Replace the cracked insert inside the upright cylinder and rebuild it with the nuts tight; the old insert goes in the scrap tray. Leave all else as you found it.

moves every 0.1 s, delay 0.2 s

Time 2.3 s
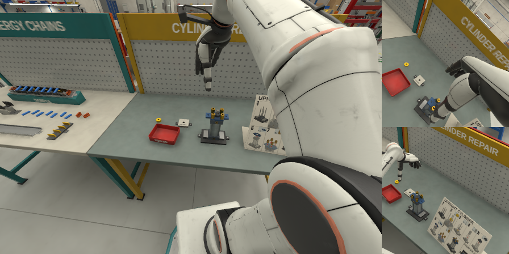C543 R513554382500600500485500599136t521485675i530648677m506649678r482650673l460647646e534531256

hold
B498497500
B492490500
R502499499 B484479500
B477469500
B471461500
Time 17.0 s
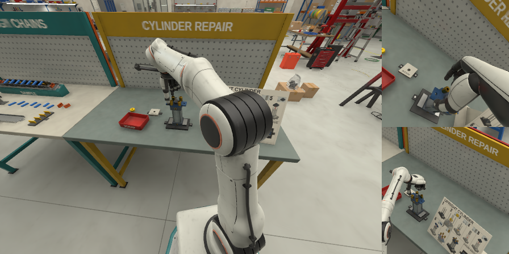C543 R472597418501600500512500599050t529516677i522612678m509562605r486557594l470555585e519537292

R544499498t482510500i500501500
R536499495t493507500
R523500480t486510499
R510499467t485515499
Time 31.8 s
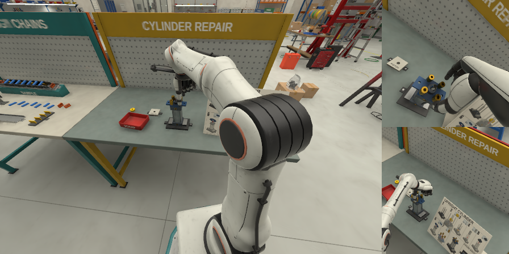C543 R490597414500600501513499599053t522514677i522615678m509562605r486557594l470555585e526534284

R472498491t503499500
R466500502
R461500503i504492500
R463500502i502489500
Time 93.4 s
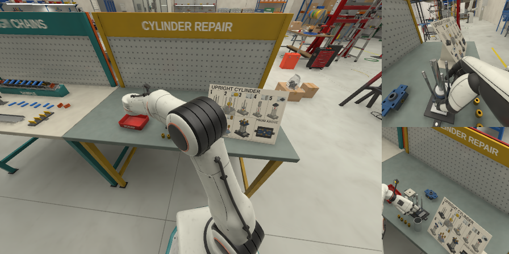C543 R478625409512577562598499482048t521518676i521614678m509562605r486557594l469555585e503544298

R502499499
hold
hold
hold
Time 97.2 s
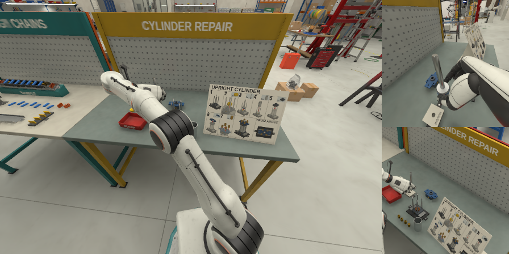C543 R445610433499578563600498504025t521534676i521597678m509564589r485561580l468559572e486563313

R481537512501495501500
R490531506
R498522501
R501510499501499501500
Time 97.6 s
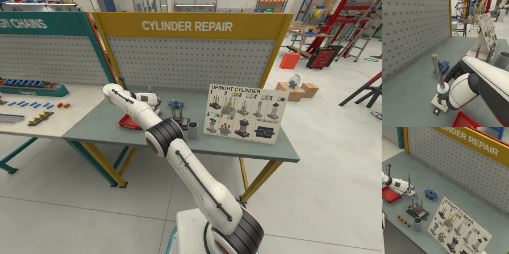C543 R434627440494578562599498512025t521534676i521597678m509564589r485561580l468559572e479577318

R501501499
hold
hold
hold
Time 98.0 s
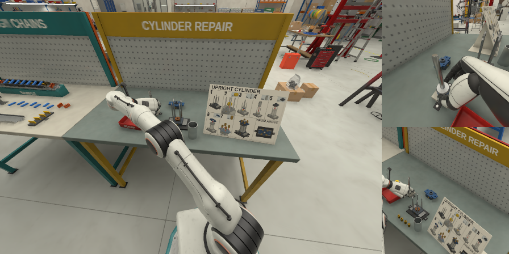C543 R433633441492577563599499513025t521534676i521597678m509564589r485561580l468559572e478577319

R501499499501500501500
R501500500
R501502500
R502505499501500500500
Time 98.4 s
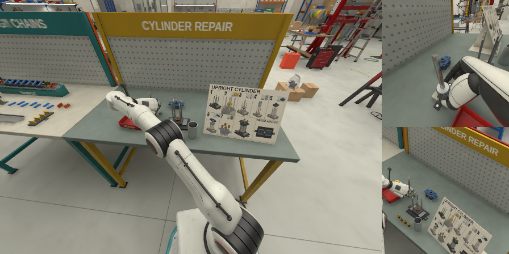C543 R433634441492577564599499514025t521534676i521597678m509564589r485561580l468559572e478577319

R502507498
R501506498
hold
R501499499
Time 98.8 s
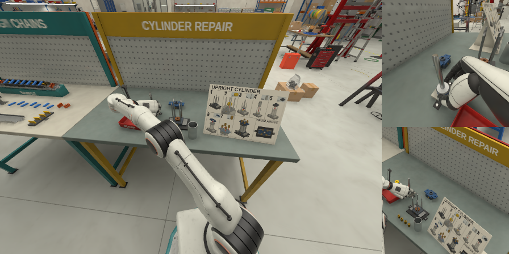C543 R433637441492576564599499514025t521534676i521597678m509564589r485561580l468559572e478577319

hold
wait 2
R501499499t502516497i503484497
R501500499t499500500i500499500
Rt500499500i500501500
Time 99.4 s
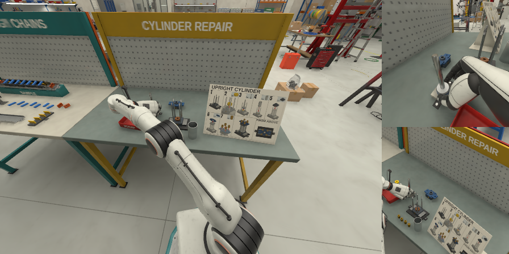C543 R433638441492576564599499514025t521534676i521597678m509564589r485561580l468559572e478577319

Rt500499500i499501500
Rt500498500i500502500
Rt500498500i500502500
Rt501492500i501509500m500498506r500497504l501498504
Rt501488500i501516500m500499508r501496505
Rt501489500i501516499m500499508r500497509l501497508
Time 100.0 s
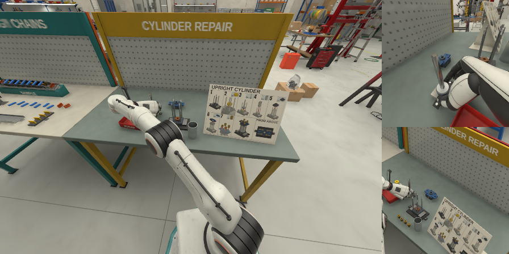C543 R433638441492576564599499514030t520531677i521600678m509564589r485561580l468559572e478578319

Rt500493500i500507500m499500509r500500506l500499505
Rm499499508r500500504l501499504
R502497498i500498500r500500503l501500502
R503489492m500500503r500500503l501500502
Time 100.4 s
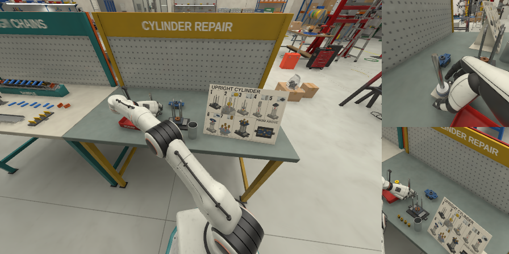C543 R433638441492576564599499514049t521519677i522617678m509562599r486557588l469556580e478578319

R504480483i500499500r500500503l500500502
R507471474r500500503l500500503
R510467468499502500500
R515466464499504500500
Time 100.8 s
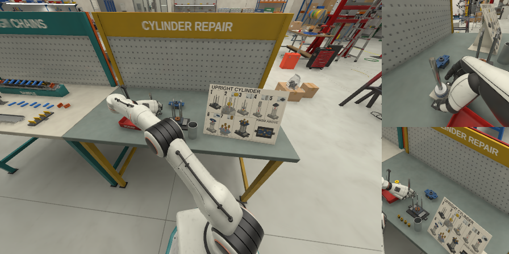C543 R433634438492576565599499514049t521518677i521615678m509562605r486557592l469556582e480572316

R520468462499505500500
R524470462499505500500
R525471462499506500500
R526473461499507499500
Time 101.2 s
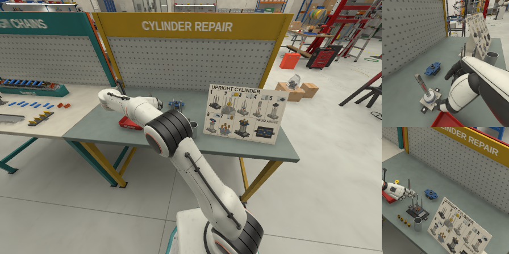C543 R439620423494576565600500510049t521518677i521615678m509562605r486557594l469556584e487557306

R528475462499507499500
R531478463499508500500
R534481465499508500500t500503500i500497500
R537488468498509499500t501508500i501493500m500500499r500500499l501500499
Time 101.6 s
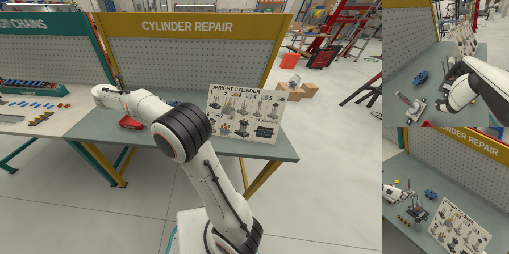C543 R450608406499576565600500502049t521518677i521615678m509562605r486557594l469556584e497545295

R539497475498509499500t500502500i500498500m500500501r500499500l501499500
R537512490499509499500
R533526506499507499500t500498500m500500501r500500501l500500501
R523536520499505499500t500499500
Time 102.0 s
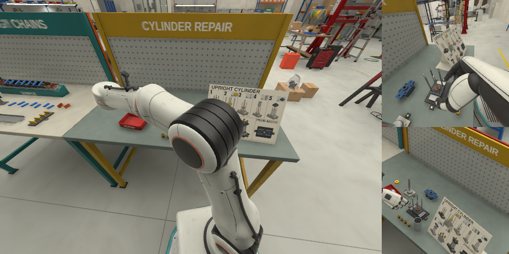C543 R466603393505577564600501491042t522523677i522610678m509562605r486557593l470556584e507538286

R515539527
R510537528
R507533527
R505526522
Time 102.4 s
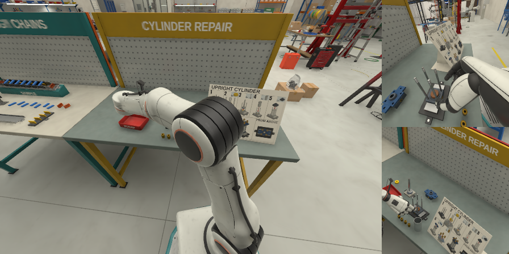C543 R476617400511577563599500484045t522521677i521612678m509562606r486557594l470556585e506540291

R504519516
R502509508
hold
hold
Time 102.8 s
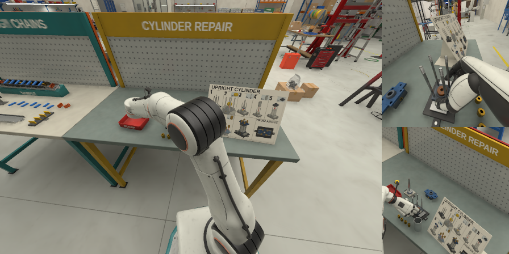C543 R479630409511577563599499483045t521521677i521612678m509562606r486557594l470556585e502545299

hold
hold
R502500500t500506500i500494500
R502500500500500501500t500512500i500489500
Rt500513500i500488500
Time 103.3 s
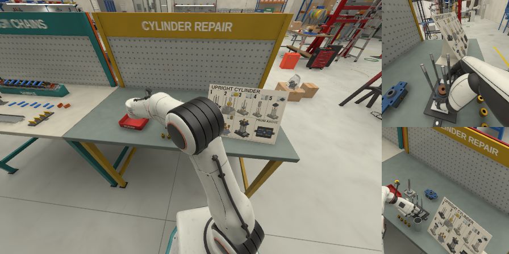C543 R478630410511577563599500484045t521521677i521612678m509562606r486557594l470556585e502545299

Rt500502500i500498500r500500499
Rt500505499i500494499m500500498r500500498l501500498
Rt500502500i500496500m500500499r500500499l501500500
Rt500503500i500496500
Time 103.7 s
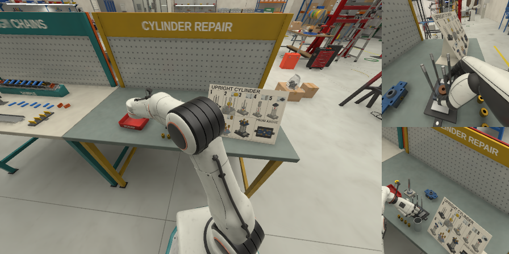C543 R479631410510577563599500484030t521531677i522602678m509562606r486557594l470556585e502545299

R501499499t500506499i500493499m500500497r500501497l500500498
R501500499t499500500i500499500m500500501r500500501l500500501
R501501499t500504499i500496499m500501500r500500499l500500499
R501503499t500499501i499500501m500500503r500500502l500500501
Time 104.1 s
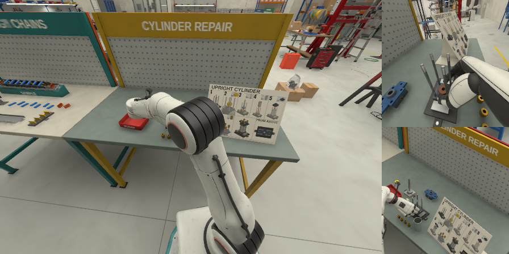C543 R479631410510577563599500484021t521536676i522596678m509562603r486558592l470556583e502545299

R501503499t500505500i499494500r500500501
Rt500501500i500498500l500500501
Rt500505499i500494499m500500499r500500499l500500499
Rt500509498i501491498m500500496r500500496l501500496
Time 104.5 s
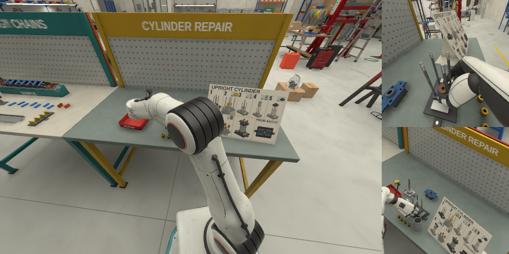C543 R479632410510577563599500483018t521538676i521594678m509561605r486557593l470556584e502545300

Rt500512497i501488497m500499495l501501496
Rm500500495r500500496l501501496
Rm500500495r500500496l501501496
Rt501511498m500500495r500500496
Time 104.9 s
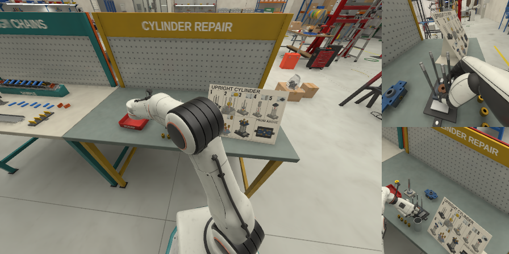C543 R479632410510577563599500483015t522540676i522592678m509561601r486557590l470556581e502545300

Rm500500496r500501496l500501497
R501498499m500500496r500501496l500501497
R501488499m500500496r499501496l500501497
R501476499t500509498i501491498m500500496r499501496l500501497
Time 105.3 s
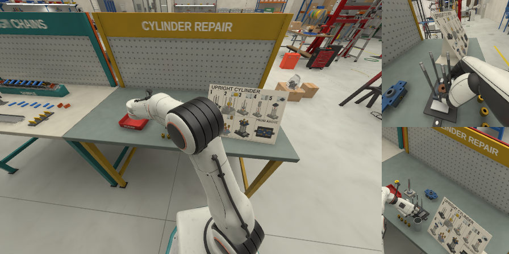C543 R479632410510577563599500483015t522541676i522592678m509561595r486558585l470557577e502545300

R502465499t500505499i501495499m500501497
R502460500t501504499i501496499m500502498r500502499
R501459500m500502500r500502500
R501460500t501506499i500494499m500501500r500502500
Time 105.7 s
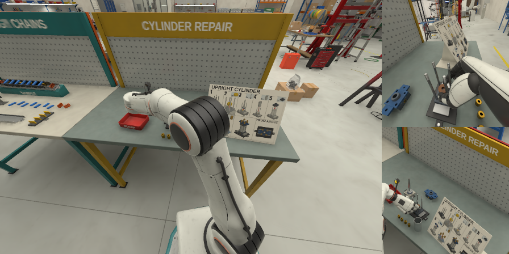C543 R479621410510577563599500484016t521540676i522592678m509562591r486558581l469559573e504543297

R501460500t501508498i501493498r499501499
R501459500t501509498i501491498m500501499
R501460500t501510498i502490497r500501499
R501462500t501511497i501489497r500501499l500501499
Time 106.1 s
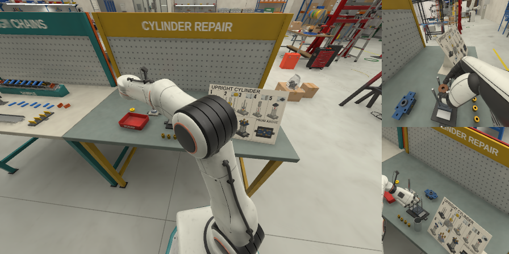C543 R478603410510577563599501484016t522540676i522593678m509563590r486560581l469559573e506541295

R498471500500500500500m500500499
R493481500499499499500
R480495501498495499500t501511498
R468506501497492499500
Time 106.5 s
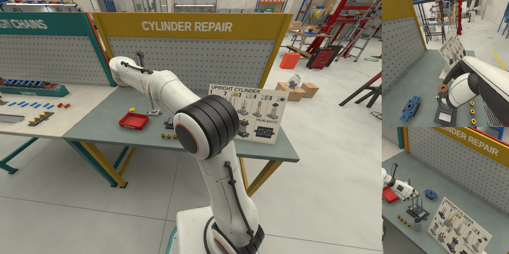C543 R477589410510578562599500484016t521541676i521592677m510564589r486561580l469560572e507541294

R459514501496491500500
R455518502496490500500
R454520502496489500500
R454521502495488500500
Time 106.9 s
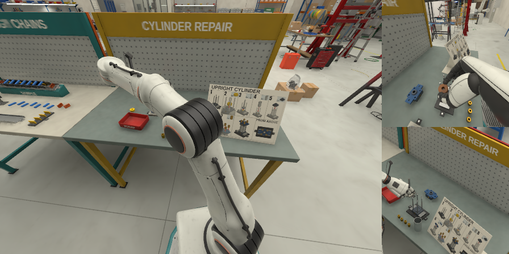C543 R462593411504581558600499495016t521541676i521592677m510564589r486561580l469560572e501544297

R454522502495488500500
R455523502496488500500
R455524502496489501500
R456524502495489501500
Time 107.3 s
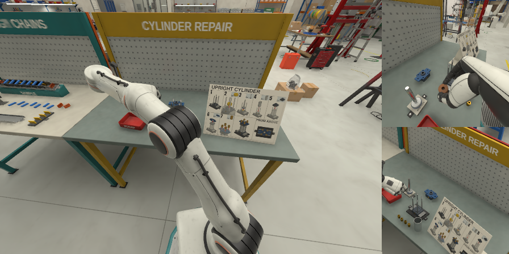C543 R439604412496586550599497514016t521541676i521592677m510564589r486561580l469560572e488554303

R456525502495488501500
R456526503496488501500
R459526503496490501500
R463526502497491501500
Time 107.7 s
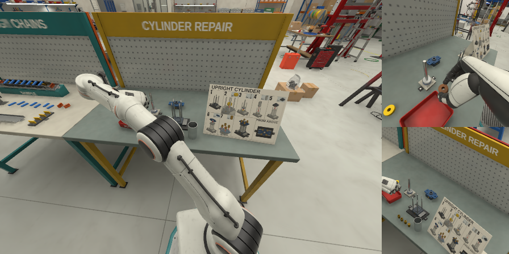C543 R421615413489590543596498527016t521541676i521592677m510564589r486561580l469560572e480563307

R472524502498492501500
R482518501499495501500
R491509500499497501500
Rt501510498i501492499
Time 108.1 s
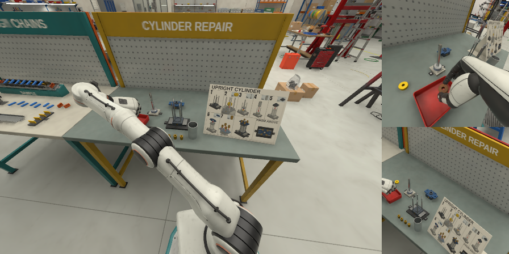C543 R407626413485592537593500538016t521541676i521592677m510564589r486561580l469560572e471578311

R501497500t501511497i501490498
Rt501507499i501494499
Rt501503499i501495499m500500501l501499501
Rm500499502r500500501
